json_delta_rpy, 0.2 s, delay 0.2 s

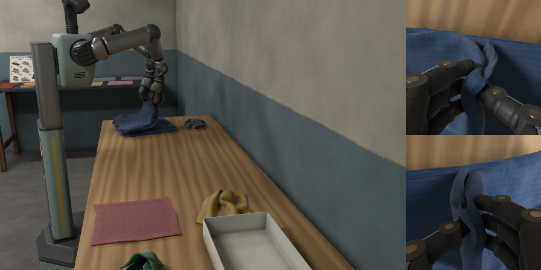R 491 -24 173, -24 1 -97, -97 5 24, 5, tips 0 -9 143, 23 9 145, 0 14 147, -23 9 145. L 505 189 173, -23 1 -97, 97 -5 -23, 4, tips 0 8 143, 23 -7 145, 0 -14 147, -23 -8 145. Base. Camera -278 -2178 674, 44 85 -29, 89 -46 0

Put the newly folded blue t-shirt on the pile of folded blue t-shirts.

{"right": {"position": {"x": 16.2, "y": -0.1, "z": -16.0}, "rotation": {"roll": -0.1, "pitch": -0.7, "yaw": -0.2}, "grip": 0.00}, "left": {"position": {"x": 16.4, "y": -0.6, "z": -15.5}, "rotation": {"roll": 0.0, "pitch": -0.8, "yaw": 0.0}, "grip": 0.00}}
